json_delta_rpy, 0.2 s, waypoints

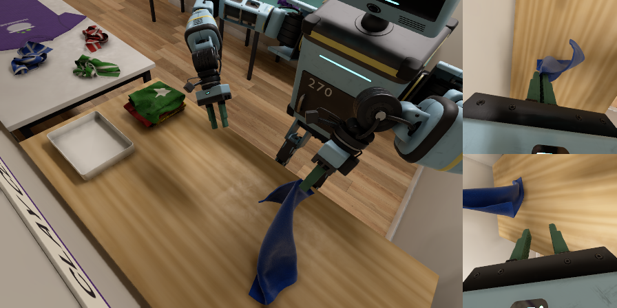R 431 -211 258, 27 64 -72, 25 -76 -59, 36. L 511 137 382, 42 -9 -90, -91 0 -42, 3. Base. Camera 874 183 844, -50 -37 -78, -68 72 10

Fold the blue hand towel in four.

{"right": {"position": {"x": -0.2, "y": 2.8, "z": 6.5}, "rotation": {"roll": 5.0, "pitch": 5.3, "yaw": -5.3}, "grip": 0.36}, "left": {"position": {"x": -2.6, "y": 1.1, "z": 14.0}, "rotation": {"roll": -0.1, "pitch": -0.4, "yaw": -2.0}, "grip": 0.05}, "base": {"forward": 0.1, "left": 0.1, "turn_left": 0.0}}
